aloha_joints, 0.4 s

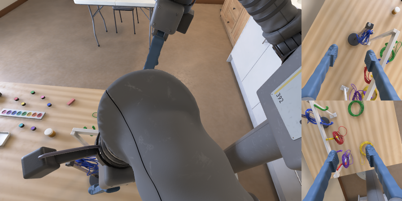R joints 124 16 -92 83 -108 113 -141, 542 0 458, 26 6 -96, -11 -99 -9, 60. L joints 111 43 -92 98 -134 109 -141, 629 241 368, 46 10 -88, 32 -95 6, 60. Camera 506 287 707, 7 -58 -81, -99 -12 0
[1.942, 0.755, -1.604, 1.713, -2.331, 1.898, -2.467, 0.49, 2.167, 0.271, -1.604, 1.441, -1.884, 1.966, -2.470, 0.48]

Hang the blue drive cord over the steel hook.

[1.967, 0.813, -1.613, 1.784, -2.296, 1.873, -2.607, 0.49, 2.168, 0.270, -1.605, 1.440, -1.884, 1.967, -2.470, 0.48]
